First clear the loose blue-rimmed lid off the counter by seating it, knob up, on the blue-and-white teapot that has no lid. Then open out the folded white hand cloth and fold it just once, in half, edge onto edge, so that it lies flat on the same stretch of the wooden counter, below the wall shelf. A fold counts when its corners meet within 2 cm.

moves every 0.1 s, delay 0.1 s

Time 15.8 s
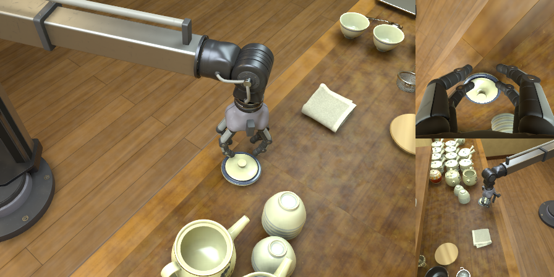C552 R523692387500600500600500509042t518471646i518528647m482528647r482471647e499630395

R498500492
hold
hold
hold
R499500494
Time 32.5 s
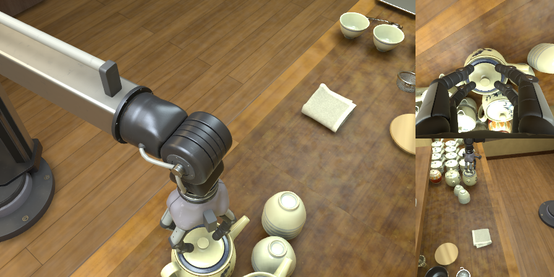C552 R498664322500600500591500542037t518474647i518526647m482526647r482474647e477602336

R500497500
hold
hold
hold
R508500510500505498500
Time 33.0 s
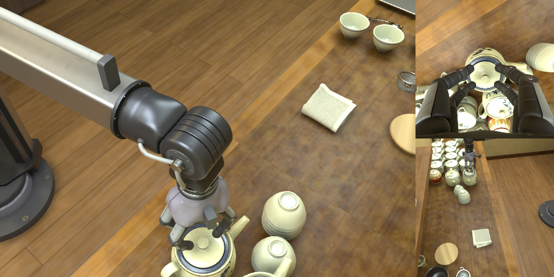C552 R498663322500600500591500542037t518474647i518526647m482526647r482474647e477602336

R517499521499512495500
R526499532497518493500
R531498537497522491500
R534498541498524489500
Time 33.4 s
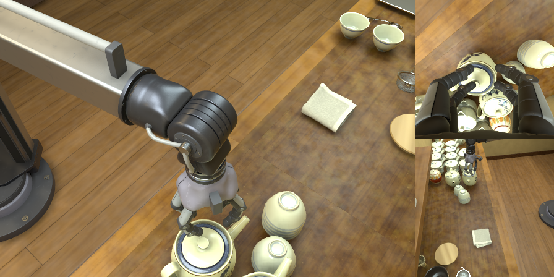C552 R506663332508600496597493523037t518474647i518526647m482526647r482474647e480601349

R534497541499524489500
R533496540500524489500
R534495540500524488500
R533494539501523487500
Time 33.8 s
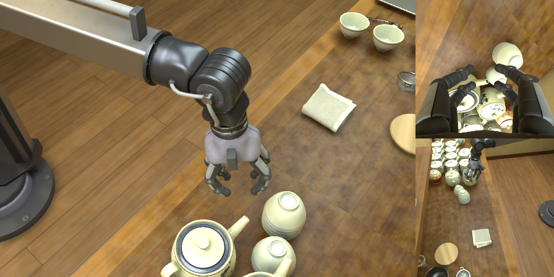C552 R521661349521597490597477488037t518474647i518526647m482526647r482474647e486602369

R533493538502523487500
R534492539503523486500
R533492538504523486500
R534491540505523485500
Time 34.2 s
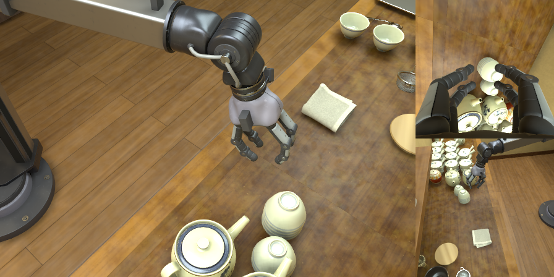C552 R535658366535592483581461456037t518474647i518526647m482526647r482474647e491602388

R533490539506522485500
R533489539506522485500
R532488538507521485500
R532488538508521484500
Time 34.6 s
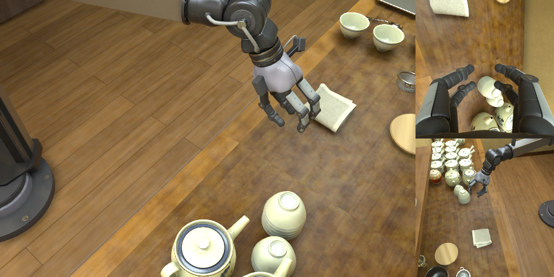C552 R550654383548585477552452430037t518474647i518526647m482526647r482474647e497602406

R533487539509521483500
R533486540510520483500
R532485539510520483500
R531484538511519482500
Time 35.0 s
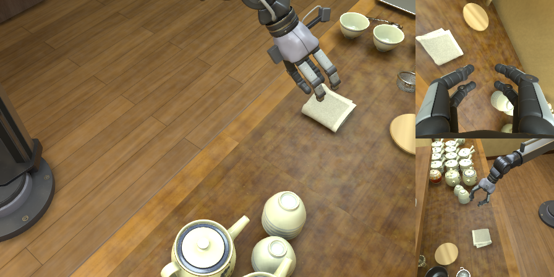C552 R564648400560575472516455412037t518474647i518526647m482526647r482474647e503602424

R530484538511518482500
R531483539512517482500
R531482539513517481500
R530482539514516481500
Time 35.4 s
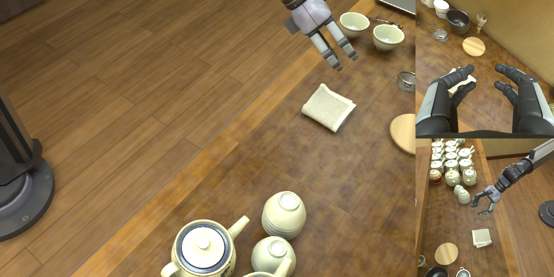C552 R577641417570564467482471406037t518474647i518526647m482526647r482474647e510602442

R528482537514515481500
R523485531512511485500
R516489522508508489500
R508493511504504494500
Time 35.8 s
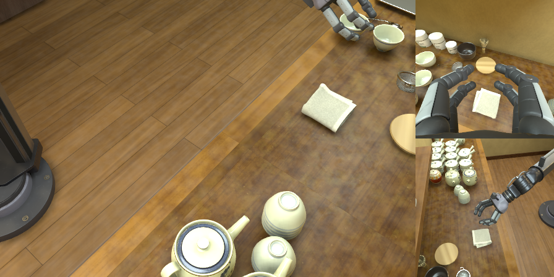C552 R588634431577552464460496408037t518474647i518526647m482526647r482474647e516602456

hold
hold
hold
R500500500
hold
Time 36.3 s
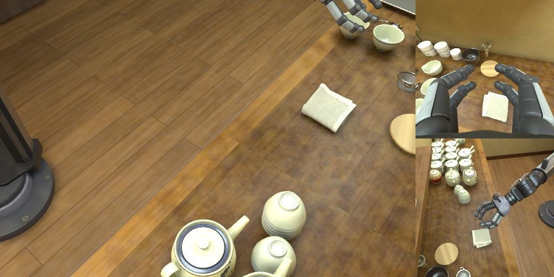C552 R589633433578550463458499409037t518474647i518526647m482526647r482474647e516602457

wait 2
R500501500
R500505499e501504499
R500510499e500510499
R501516500e500516500
R501520500e500520500
R500524500e501521500
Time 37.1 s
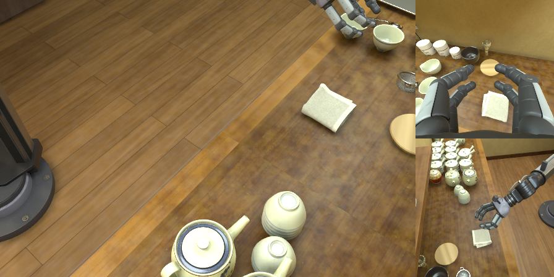C552 R589637433578551463458499409037t518474647i518526647m482526647r482474647e516608457

R500528500e501522499
R500529500e502522499
R500528500e501522499
R500525500e500522500
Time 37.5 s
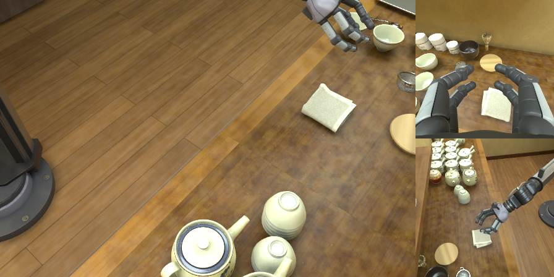C552 R589648433577552464458499409037t518474647i518526647m482526647r482474647e517618456

R500524500e500522500
R500526500e500522500
R500526500e500522500
R500525500e500522500
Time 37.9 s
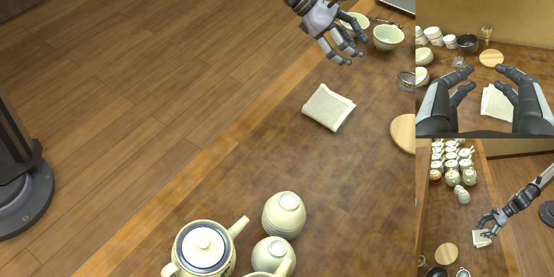C552 R589658433577552464458499409037t518474647i518526647m482526647r482474647e517628456

R500525500e500522500
R500525500e500522500
R500526500e500523500
R500525500e500522500
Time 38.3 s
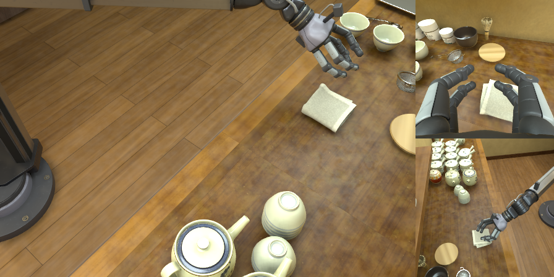C552 R589668433577552464458499409037t518474647i518526647m482526647r482474647e517638456

R500525500e500522500
R500526500e500522500
R500526500e500522500
R500524500e500522500
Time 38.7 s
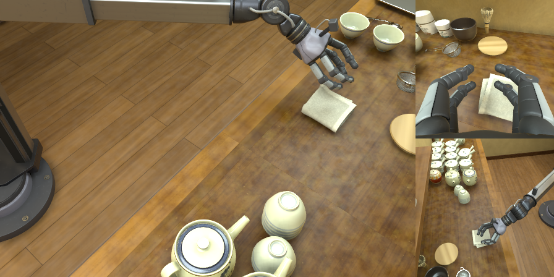C552 R589679433577552464458499409037t518474647i518526647m482526647r482474647e517648456

R500524500e500522500
R500522500e499522501
R500518500e498521501
R500512500500500499500e499514501
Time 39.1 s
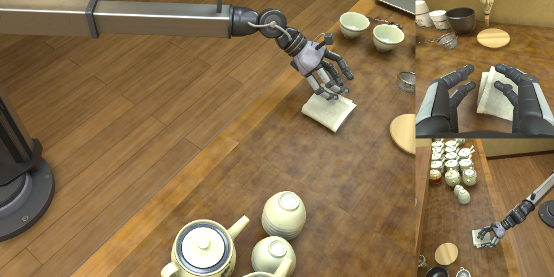C552 R589688433578551463458499409037t518474647i518526647m482526647r482474647e516657457

R500506500e500506500
hold
hold
R500500500t500501500i500499500m500499500r500501500
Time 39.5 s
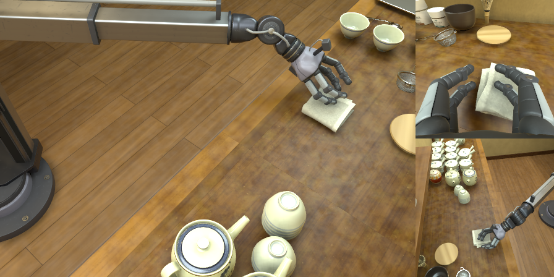C552 R589690433578551463458499409037t518474647i518526647m482526647r482474647e516659457

Rt500505500i500494500m500494500r500505500
Rt500505500
Rt500505500i500494500m500494500r500505500
Rt500505500i500494500m500494500r500505500
Rt500505500i500494500m500494500r500505500
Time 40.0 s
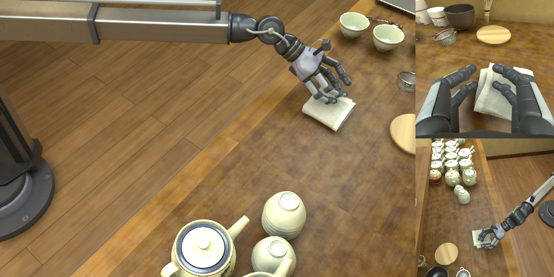C552 R589690433578551463458499409025t518480647i518520647m482521647r482479647e516659457

Rt500505500i500494500m500493500r500505500
Rt500505500i500494500m500493499r500506500
Rt500505500i500494500m500493499r500506500
Rt500505500i500494500m500493499r500506500
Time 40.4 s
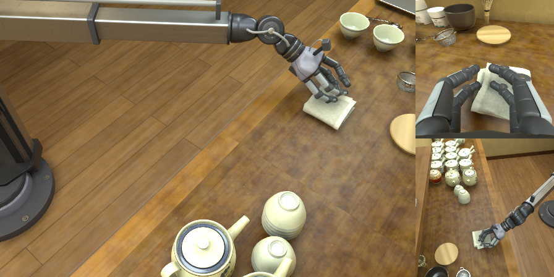C552 R589690433578551463458499409012t518486647i518513647m482516647r482485647e516659457

Rt500505500i500494500m500494500r500506500
Rt500505500i500494500m500494500r500506500
Rt500505500i500494499m500493499r500507499
Rt500505500i500494499m500492499r500507499
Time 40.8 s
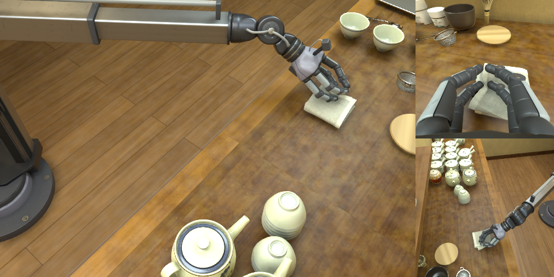C552 R589690433578551463458499409000t518492647i518507647m482511648r482490648e516659457

Rt500506500i500494499m500492499r500507499
Rt500506499i500494499m500497499r500508499
Rt500504498m500493497r500506497
Rt500512494i500482491m500481491r500518491
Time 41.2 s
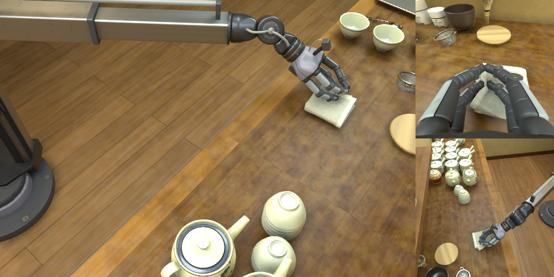C552 R589690433578551463458499409000t518495647i518506648m482510648r482493648e516659457

Rt500521488i500470481m500468482r500530482
Rt500529482i500459470m500457471r500541471
Rt500529481i500459469m500457470r500542469
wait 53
R497492497499501496500
R492484494497501491500
R484476487495500488500
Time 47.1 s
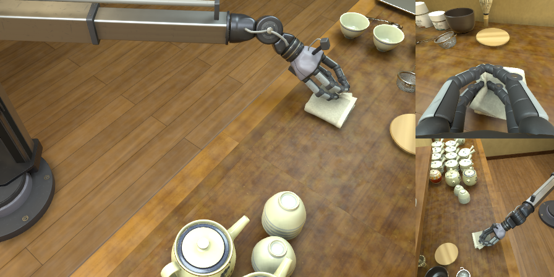C552 R588687432581545462457500410000t518496647i518505648m482509648r482493648e513659456

R478472479493500487500
R475473474493502487500
R476477476495504489500
R485486485497503493500
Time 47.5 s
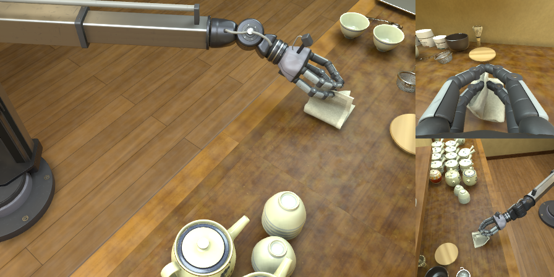C552 R578675422586527457455500411000t518496647i518505648m482509648r482493648e501659450

R495494495
hold
hold
hold
hold
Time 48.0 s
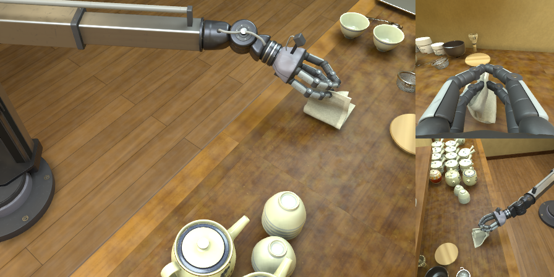C552 R577674420586524456454501411000t518496647i518505648m482509648r482493648e499659450

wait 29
R487496486498504499500
R475494473498508498500
R470499467500512500500
R473508469502513503500
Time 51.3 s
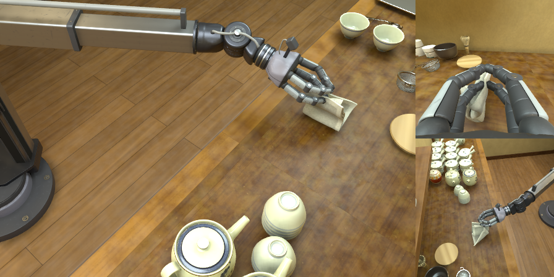C552 R569673411581523447445500416000t518496647i518505648m482509648r482493648e494659446

R474514469504512505500
R474516469505510506500r500541470
R473518469506509507500
R474519469506508507500
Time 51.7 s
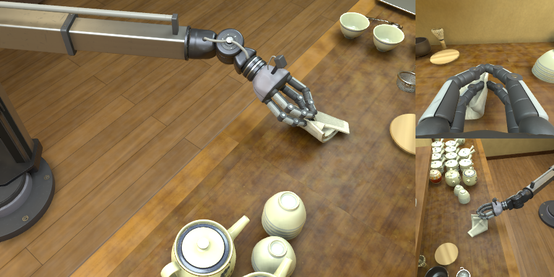C552 R557679397570533437433500426000t518496647i518505648m482509648r482493648e490659439

R474519469507508507500
R475518470507508507500
R479514475505507505500
R485509483504506503500t500527482i500460470m500459471r500541471
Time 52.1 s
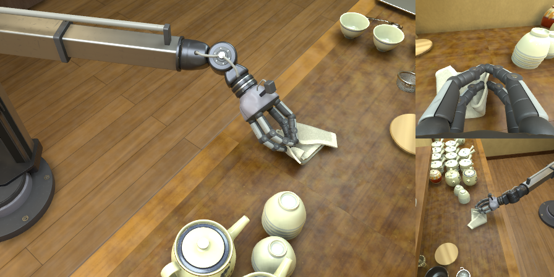C552 R547687384559545433425500434000t518496647i518505648m482509648r482493648e486659430

R490505489502504502500t500517489i500472481m500470481r500529481
R494503493t500495497i500498494m500496494r500503494
R495501494t500484500i500518499m500515499r500483499
R494500493t500481500i500521500m500518499r500480499
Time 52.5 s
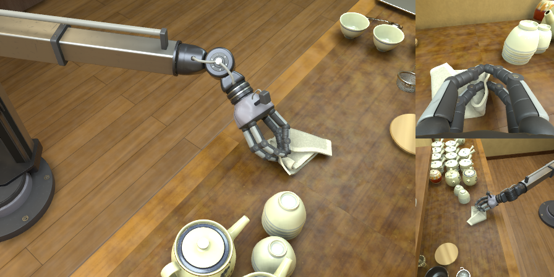C552 R544688381556548432423499436000t518490645i518507645m482510645r482490645e485659427

R492500491t500483502m500520501r500479501
R491500490m500509501r500490501
R491500490t500497500m500502500r500498500
R492500490m500499500r500501500
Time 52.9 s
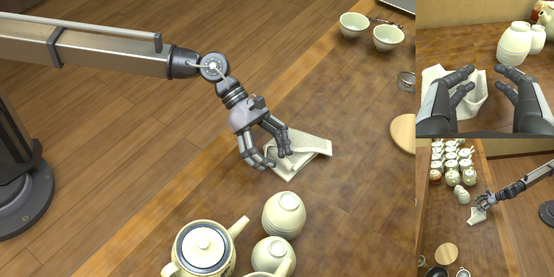C552 R540688376556548432423499436036t518474647i518526646m482527647r482472646e481659423

R495500494
hold
hold
hold
R500498500
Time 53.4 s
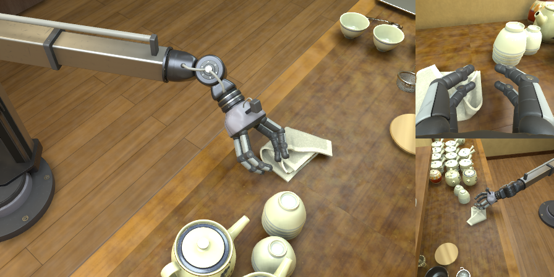C552 R539688375556548432423499436036t518474646i518526646m482527646r482473646e480659422

R500492500e499491499
R500483500e499484500
R499475500e499479500
R499472500e498477501
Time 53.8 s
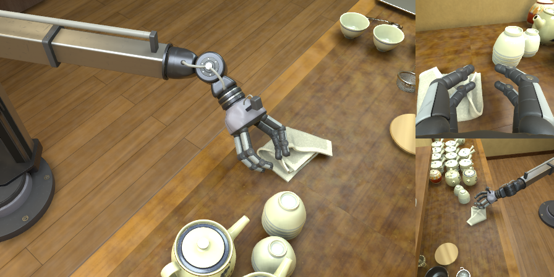C552 R539683375556547432423499436036t518474646i518526646m482527646r482473646e480653422

R500473500e499478500
R501477500e500478499
R500483500e501480498
Re500489498
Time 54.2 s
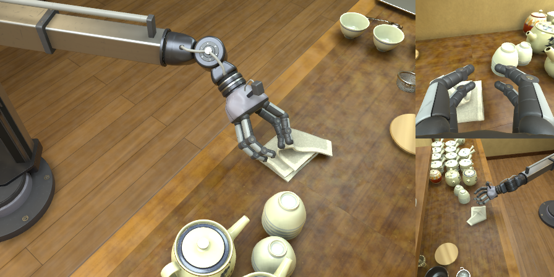C552 R539673375556547432423499436036t518474646i518526646m482527646r482473646e480643422

hold
hold
hold
hold
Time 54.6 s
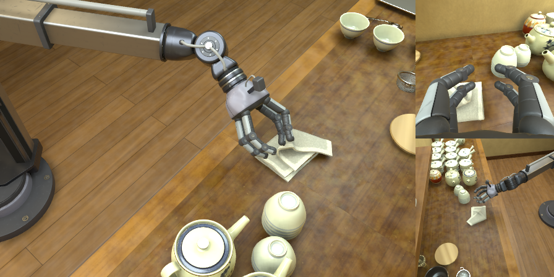C552 R539672375556548432423499436036t518474646i518526646m482527646r482473646e480643422

R503501503501496501500
R507503507502492501500
R509504511502489501500
R511506513502487502500
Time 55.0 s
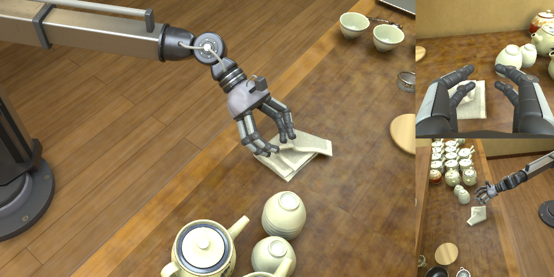C552 R541673378562550439430500429036t518474646i518526646m482527646r482473646e479642421

R512508513503486503500
R511509512503486503500
R510510512504487504500
R509512510504487506500
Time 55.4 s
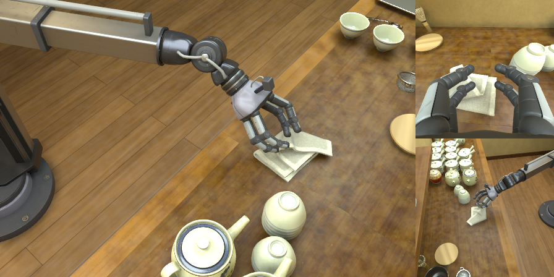C552 R546677384570556454445500416036t518474646i518526646m482527646r482473646e479643418

R509513508505488507500
R507515505505490509500
R505519502506494511500
R504520500506498512500
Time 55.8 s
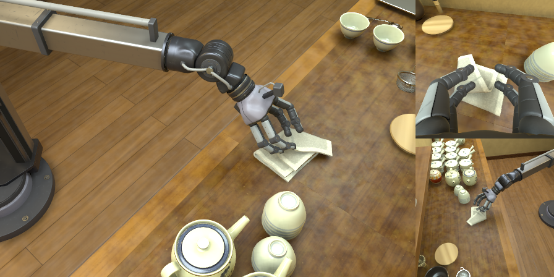C552 R549684387567567469458500409036t518474646i518526646m482527646r482473646e483642412

R503517499505500510500
R501512500504500507500
R500507500502500504500
hold
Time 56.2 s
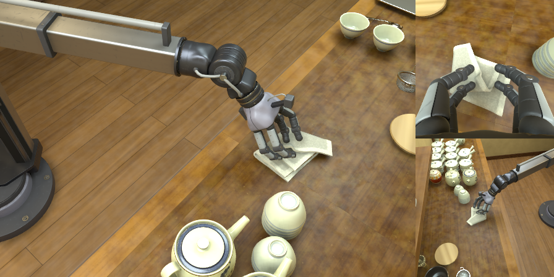C552 R549689386559576473458500409036t518474646i518526646m482527646r482473646e489643410

R500501500
Rr500501500
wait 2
Rt500504500i500495500m500495500r500504500
R501500501
R501500502t500504500r500504500
